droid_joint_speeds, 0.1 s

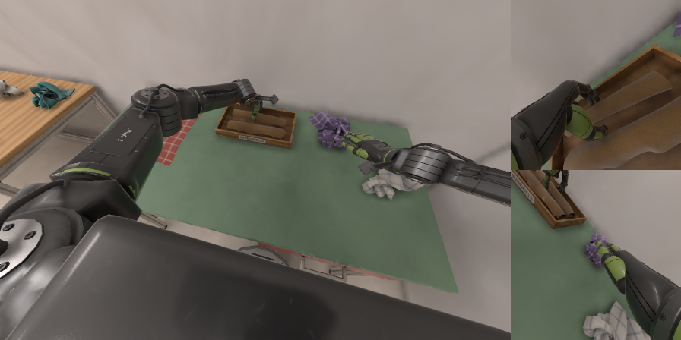R joints 97 62 -119 119 37 -41 63, 490 -223 955, 14 0 -99, 93 35 13, 29, tips 55 104 74, 27 143 97, 4 154 102, -18 145 98, -40 123 85. L joints 78 21 -100 50 59 -41 50, 707 177 893, 5 0 -100, -100 -2 -5, 52, tips 15 -13 125, 24 -80 125, 6 -79 125, -10 -40 66, -22 -40 59. Torso joints 479. Base. Head 15 58. Camera 91 17 1433, 51 14 -85, 26 -97 0

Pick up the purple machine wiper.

[0.00, 0.00, 0.00, 0.00, 0.00, 0.00, 0.00, 0.70, 0.000, 0.000, 0.000, 0.000, 0.000, 0.000, 0.000, 0.000, 0.000, 0.000, 0.000, 0.000, 0.000, 0.000, 0.000, 0.10, 0.08, 0.04, 0.18, 0.00, -0.14, 0.02, 0.47, 0.000, 0.000, 0.000, 0.000, 0.000, 0.000, 0.000, -0.012, 0.002, 0.000, 0.000, 0.000, 0.000, 0.000, 0.000, 0.000, 0.000, 0.000, 0.00, 0.00, 0.00]
